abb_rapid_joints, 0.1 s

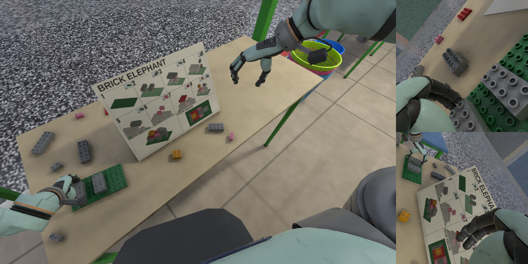R joints 80 98 -67 119 135 -62 -7, 417 -261 314, 0 0 -100, 51 86 0, 44, tips 12 11 104, 18 67 105, 3 67 105. L joints 66 76 -110 129 26 -71 137, 366 294 22, 0 0 -100, -98 -18 0, 58, tips 12 -3 105, 17 -73 105, 3 -73 104. Torso joints 269. Base. Camera 111 -24 605, 53 -18 -83, -29 -96 3
T_ROB_R: MoveAbsJ [80.3,97.6,-66.7,119.4,135.3,-61.7,-6.8], vmax, fine, tool0;
T_ROB_R: g_MoveTo 43.9;
T_ROB_R: Set_thumb [12.4,10.7,104.4];
T_ROB_R: Set_index [18.0,67.5,104.9];
T_ROB_R: Set_middle [3.2,66.9,104.7];
T_ROB_L: MoveAbsJ [66.2,76.1,-109.8,128.7,26.5,-71.5,137.3], vmax, fine, tool0;
T_ROB_L: g_MoveTo 57.8;
T_ROB_L: Set_thumb [11.5,-2.8,104.8];
T_ROB_L: Set_index [17.0,-73.1,105.3];
T_ROB_L: Set_middle [3.0,-73.4,104.4];
Set_torso [269.1];
Set_base [0.0,0.0,0.0];

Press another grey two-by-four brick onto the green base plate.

T_ROB_R: MoveAbsJ [80.5,97.4,-66.6,119.3,135.3,-62.0,-6.5], vmax, fine, tool0;
T_ROB_R: g_MoveTo 44.1;
T_ROB_R: Set_thumb [12.5,10.4,104.4];
T_ROB_R: Set_index [18.0,67.7,104.9];
T_ROB_L: MoveAbsJ [65.6,75.6,-110.0,127.8,25.9,-70.9,137.2], vmax, fine, tool0;
T_ROB_L: g_MoveTo 42.8;
T_ROB_L: Set_thumb [13.8,-30.8,101.8];
T_ROB_L: Set_index [16.8,-56.1,103.6];
T_ROB_L: Set_middle [3.6,-64.4,104.3];
Set_base [0.1,-0.1,0.0];
